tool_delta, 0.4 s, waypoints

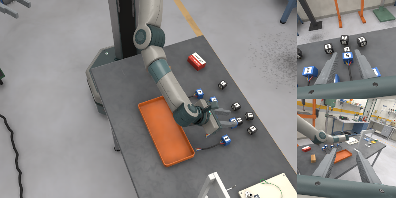R -443 752 857, 87 22 -44, -44 -8 -90, 55. L 327 1116 625, 77 59 26, 32 0 -95, 46. Camera 1181, 0 84 54, 100 0 0

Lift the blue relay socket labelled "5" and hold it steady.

R500500500 L472501539500497500500
